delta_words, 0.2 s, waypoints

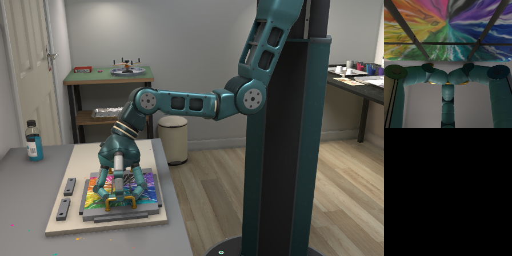R -154 401 694, 10 69 -71, 92 -35 -20, 4, tips 0 -9 133, 8 5 133, -11 6 135. Base. Camera 1150, 0 32 95, 100 1 0

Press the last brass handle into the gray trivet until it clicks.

R right 1 down 7 away 1 tipaway 0 close 4t500511491i484491484m522488480 B500500500
